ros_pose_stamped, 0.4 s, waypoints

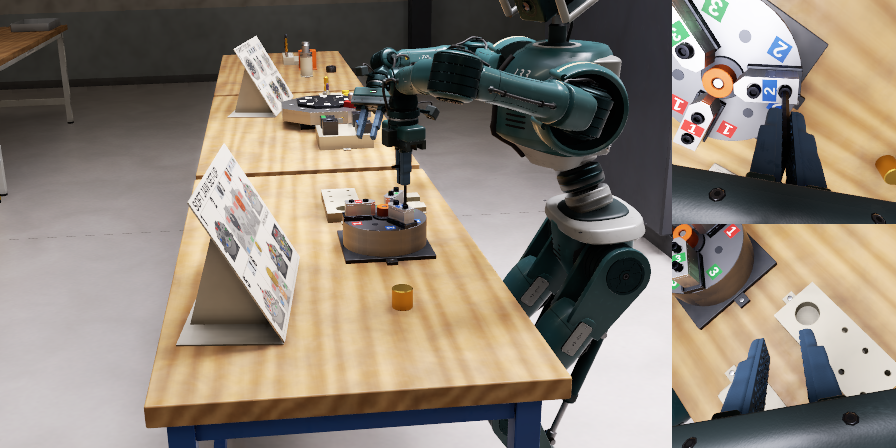R 402 -302 199, 31 55 -77, 86 -50 -1, 26. L 367 44 177, 0 0 -100, -34 94 0, 6. Base. Camera 672 1836 692, -8 -94 -32, -100 9 -2
right_pose: {position: {x: 0.4021, y: -0.3020, z: 0.1993}, orientation: {x: -0.818, y: -0.467, z: -0.289, w: 0.171}}
right_gripper: {position: 0.0260}
left_pose: {position: {x: 0.3675, y: 0.0439, z: 0.1768}, orientation: {x: 0.170, y: -0.985, z: -0.002, w: 0.000}}
left_gripper: {position: 0.0056}
base: {forward: 0.0000, left: 0.0000, turn_left: 0.000}

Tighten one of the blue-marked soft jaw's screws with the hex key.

right_pose: {position: {x: 0.4020, y: -0.3021, z: 0.1990}, orientation: {x: -0.818, y: -0.467, z: -0.289, w: 0.171}}
left_pose: {position: {x: 0.3669, y: 0.0393, z: 0.1768}, orientation: {x: -0.293, y: -0.956, z: 0.002, w: 0.000}}
left_gripper: {position: 0.0000}
base: {forward: -0.0001, left: 0.0001, turn_left: 0.000}
